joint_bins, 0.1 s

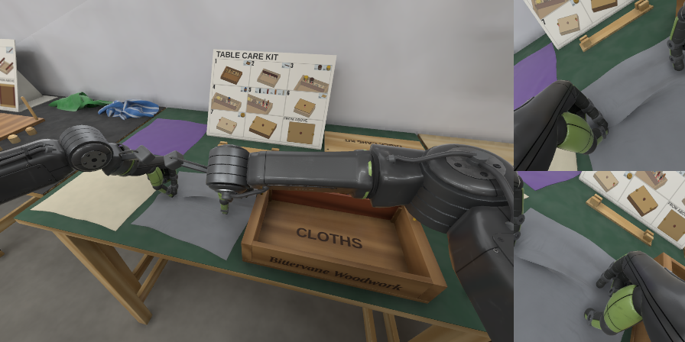R joints 97 -5 -94 90 -121 79 -80, 455 174 15, -1 17 -99, 100 5 0, 21, tips 15 22 124, 15 72 125, 7 44 75, -10 40 66, -21 39 59. L joints 97 82 -95 116 80 -54 37, 458 328 13, -1 -20 -98, -100 6 0, 0, tips 14 -42 122, 17 -49 123, 7 -45 63, -10 -43 56, -22 -42 51. Torso joints 233. Base. Camera 104 22 414, 76 17 -62, 22 -97 0

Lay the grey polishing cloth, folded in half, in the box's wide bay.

128 128 128 128 128 128 128 58 128 127 128 128 128 128 128 128 128 128 128 128 128 128 128 128 128 128 128 128 128 128 0 128 128 128 128 128 128 128 128 128 128 128 128 128 128 128 128 128 128 128
